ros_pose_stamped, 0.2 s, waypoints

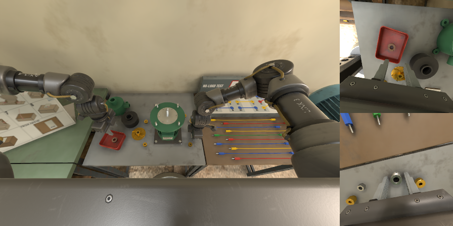R 408 -145 16, 0 0 -100, -100 0 0, 42. L 400 308 117, 1 1 -100, 99 -17 1, 41. Base. Head 0 55. Camera 121 1 667, 57 0 -82, 0 -100 0
right_pose: {position: {x: 0.4082, y: -0.1447, z: 0.0157}, orientation: {x: -0.708, y: 0.706, z: -0.001, w: 0.001}}
right_gripper: {position: 0.0417}
left_pose: {position: {x: 0.4002, y: 0.3076, z: 0.1174}, orientation: {x: -0.763, y: -0.646, z: -0.008, w: 0.002}}
left_gripper: {position: 0.0413}
base: {forward: 0.0000, left: 0.0000, turn_left: 0.000}
head: {pan: -0.001, tilt: 0.960}

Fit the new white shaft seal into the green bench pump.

right_pose: {position: {x: 0.4087, y: -0.1444, z: 0.0147}, orientation: {x: -0.710, y: 0.704, z: 0.000, w: 0.001}}
left_pose: {position: {x: 0.4701, y: 0.2275, z: 0.1174}, orientation: {x: -0.902, y: -0.431, z: -0.034, w: 0.017}}
head: {pan: 0.002, tilt: 0.959}
